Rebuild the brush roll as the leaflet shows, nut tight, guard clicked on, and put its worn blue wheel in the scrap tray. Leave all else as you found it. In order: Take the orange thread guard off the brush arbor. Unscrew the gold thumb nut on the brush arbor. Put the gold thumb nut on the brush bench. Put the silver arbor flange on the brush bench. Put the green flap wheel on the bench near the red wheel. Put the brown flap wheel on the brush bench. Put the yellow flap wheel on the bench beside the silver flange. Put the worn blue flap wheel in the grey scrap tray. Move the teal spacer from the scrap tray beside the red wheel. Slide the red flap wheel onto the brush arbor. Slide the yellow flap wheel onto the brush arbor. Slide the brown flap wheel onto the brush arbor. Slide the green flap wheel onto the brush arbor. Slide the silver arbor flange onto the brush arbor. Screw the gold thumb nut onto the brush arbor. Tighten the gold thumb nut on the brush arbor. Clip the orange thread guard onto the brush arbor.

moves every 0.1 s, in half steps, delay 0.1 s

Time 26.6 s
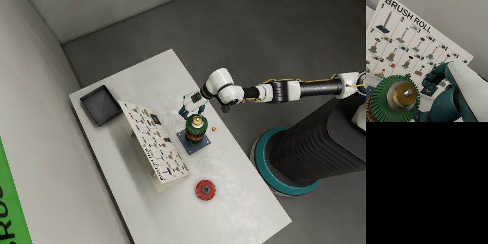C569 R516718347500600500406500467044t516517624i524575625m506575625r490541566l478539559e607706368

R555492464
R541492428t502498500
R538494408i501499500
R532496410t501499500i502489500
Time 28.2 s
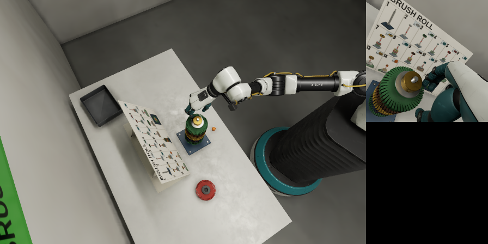C569 R523718347499600500406500466042t514519624i523576625m507576625r490541566l478539559e610710380

R542496406t501499500
R527496416i502487500
R486496442i501490499m501488499
R442494469i501498500m500493499
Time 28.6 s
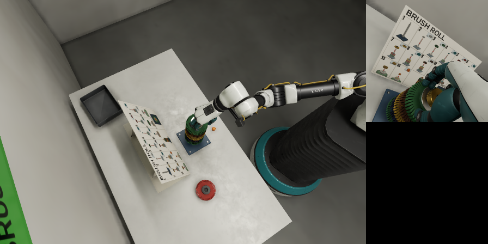C569 R526717331500600500406500466044t515518624i523576626m506578626r490541566l478539559e610715368

R442498506m500499500
R463500550i500502500
R471496581
R468494587m500501500
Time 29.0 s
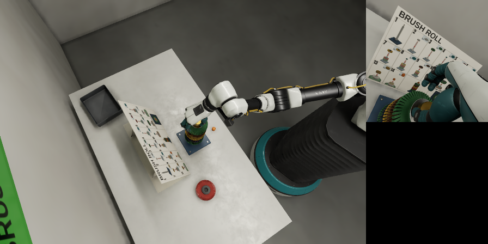C569 R517718334501600499406501466044t525516624i524575625m506575625r490541566l478539559e608707358

R489496579t488505500
R526496559t487517500
R563498531t494508499
R566492491t497502500
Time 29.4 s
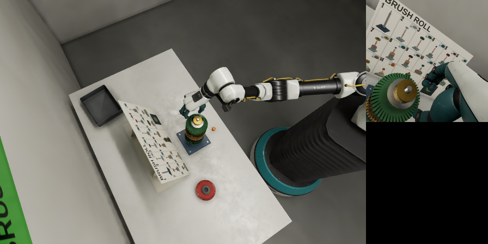C569 R517718348500600500406500467043t516518624i524576625m506576625r490541566l478539559e607707370

R546492446t499499500
R523494440t501499500
R513496454t501499500i501496500
R511496481i501488500
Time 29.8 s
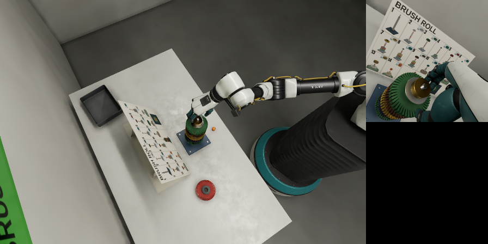C569 R523717342499600500405499467049t514518624i523585625m506579626r490541566l478539559e610712375

Ri501488499m501495499
Ri501488499m501493499
Ri500487499m501491498
Ri499487499m501489498
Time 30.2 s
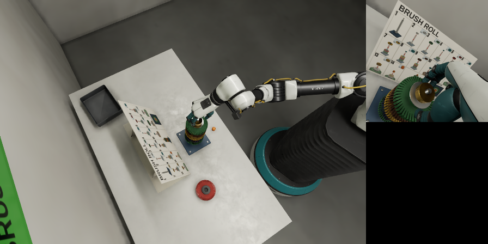C569 R524717340499600500406499466049t515518624i525581626m506582626r490541566l478539559e610713373

R512498497i498486498m501488498
R529498474i498486498m500488498
R538498449i497486498m500486498
R506496446i497489498m500483497
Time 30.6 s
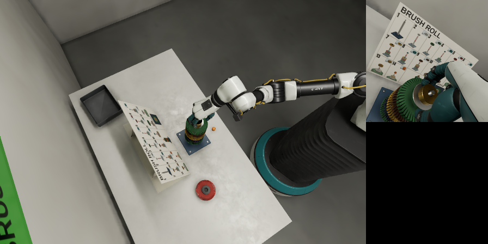C569 R526717336499600500406499466045t515518624i524572625m507584626r490541566l478539559e610713372

R458496458i499503500m499483496
R436496482i501508501m499496499
R453500526i501509501m500506501
R470498567i501505501m500509502
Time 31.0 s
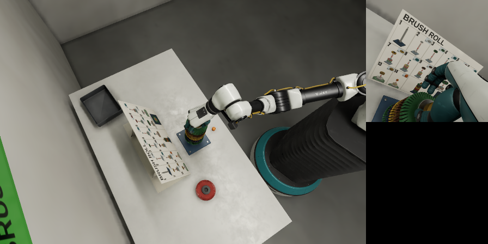C569 R519717330501600500406501466037t515518624i523572624m506567623r490541566l478539559e608709357

R472494585
R477496586t492502500m500503501
R505496571t485511500
R545498544t490514499
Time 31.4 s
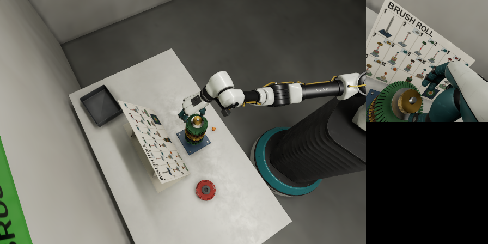C569 R514717345500600500406500467048t518512625i524576625m506576625r490541566l478539559e607705364

R567496511t497503500
R556490469
R541492431t502498500
R538494411
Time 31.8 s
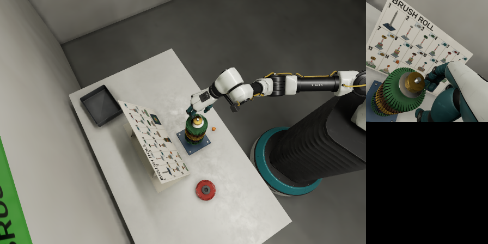C569 R523717346499600501405500467044t514518624i522580626m506576625r490541566l478539559e610711379

R537496409i503490500
R501496432i501487500
R452494459i500497500m501489498
R436496494m500498500
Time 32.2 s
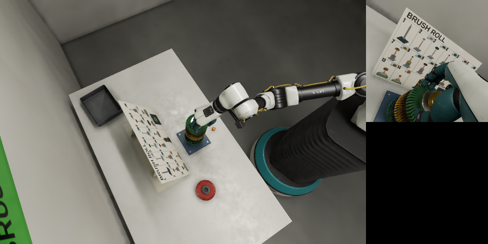C569 R525717330500600500406500466043t515518624i524574626m506576625r490541566l478539559e610714365

R456500538i500502500
R471498573
R470494586m500501500
R481494581
